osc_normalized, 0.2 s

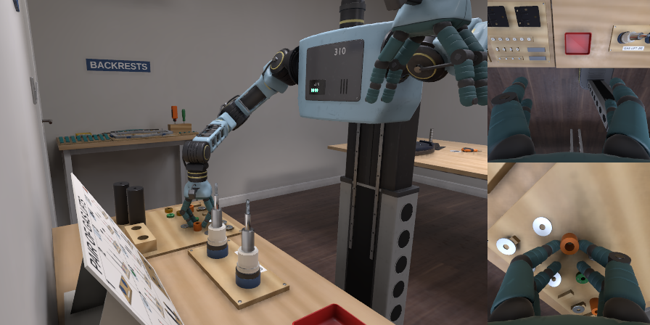R 390 -262 22, 0 0 -100, 82 -57 0, 23, tips 19 -18 131, 19 21 131, -19 20 131, -19 -20 131. L 321 371 412, 0 0 -100, 0 -100 0, 112, tips 19 66 131, 19 -66 131, -19 -66 131, -19 66 131. Base. Camera 758 632 416, -50 -84 -21, -86 51 0

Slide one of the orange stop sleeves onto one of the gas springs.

[0.000, 0.000, 0.000, 0.000, 0.000, 0.000, 0.64, 0.000, -0.012, 0.001, 0.000, 0.015, 0.001, 0.000, -0.018, 0.000, 0.000, 0.018, 0.000, 0.000, 0.000, 0.000, 0.000, 0.000, 0.000, -1.00, 0.000, 0.000, 0.000, 0.000, 0.000, 0.000, 0.000, 0.000, 0.000, 0.000, 0.000, 0.000, 0.000, 0.000, 0.000]
